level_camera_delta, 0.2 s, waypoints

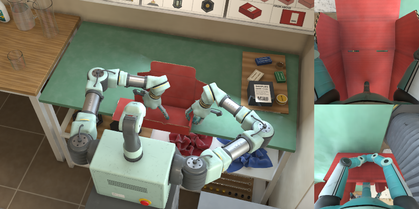R 157 1522 1091, -28 96 6, -65 -15 -74, 3, tips 0 -5 145, 6 3 145, -16 9 146. L -77 1523 1148, -30 95 6, -25 -14 96, 142, tips 0 108 128, 95 -55 129, -96 -55 129. Base. Camera 1553, -1 79 62, 100 1 0

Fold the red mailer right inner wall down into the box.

R499510500495501482532t500527479i465481465m534481470 L498505499500501504500t500505495i500500500m505503504 B500500500
